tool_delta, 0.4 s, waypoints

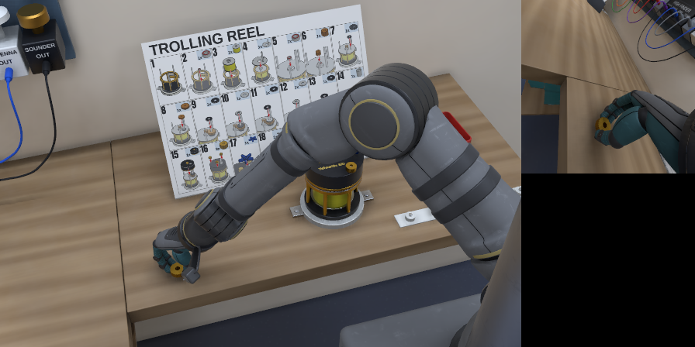R -190 822 602, 0 100 0, -85 0 53, 19, tips 12 24 104, 20 55 105, 5 56 105. Base. Camera 1658, -4 70 71, 100 6 0

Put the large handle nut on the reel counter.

R500500502500500500486t500509497i499494498m500495498 B500500500
